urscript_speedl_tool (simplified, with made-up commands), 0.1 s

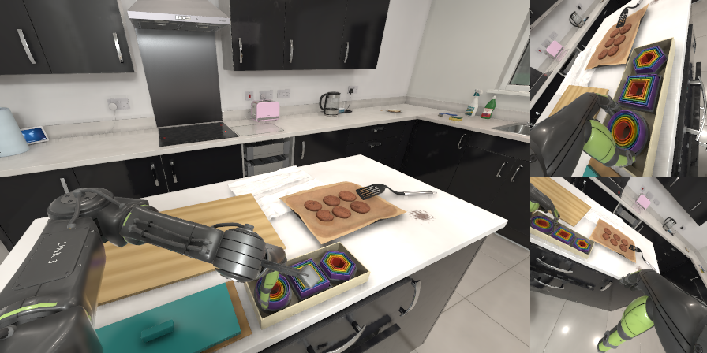R 418 241 153, 0 100 0, -16 0 99, 96, tips 15 -12 123, 21 106 124, 4 106 125, -13 107 122, -28 104 102. L 15 450 334, 1 100 0, -36 0 -93, 71, tips 15 -3 125, 24 -90 126, 7 -90 125, -10 -43 56, -22 -42 51. Base. Camera 1438, 0 46 89, 100 0 0

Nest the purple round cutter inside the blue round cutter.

right: speedl(in_tool([0.000, 0.000, 0.000, 0.00, 0.00, 0.00]), a=5)
right: rq_move(0)
right: set_thumb([0.000, 0.000, 0.000])
right: set_index([0.000, 0.000, 0.000])
right: set_middle([0.000, 0.000, 0.000])
right: set_ring([0.000, 0.000, 0.000])
right: set_little([0.000, 0.000, 0.000])
left: speedl(in_tool([0.000, 0.000, 0.000, 0.00, 0.00, 0.00]), a=5)
left: rq_move(104)
left: set_thumb([0.000, 0.000, 0.000])
left: set_index([0.000, 0.000, 0.000])
left: set_middle([0.000, 0.000, 0.000])
left: set_ring([0.000, 0.000, 0.000])
left: set_little([0.000, 0.000, 0.000])
set_base([0.000, 0.000, 0.00])
